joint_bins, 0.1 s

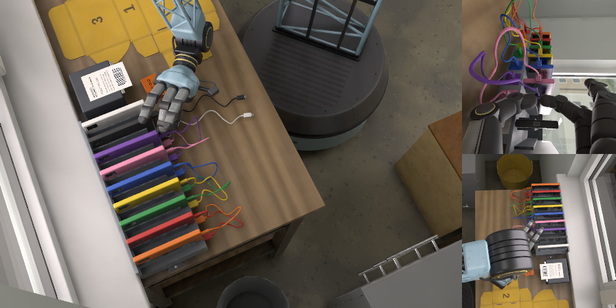R joints 37 73 0 118 -45 -96 -5, 681 -230 831, 99 14 -5, 6 -4 100, 4, tips 0 -16 159, 30 95 176, 0 11 161, -30 94 176. Torso joints 563. Camera 1074 107 2052, -31 -13 -94, -38 92 0

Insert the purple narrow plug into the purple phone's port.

128 128 128 128 128 128 128 0 128 128 128 128 128 128 128 128 128 128 128 128 128
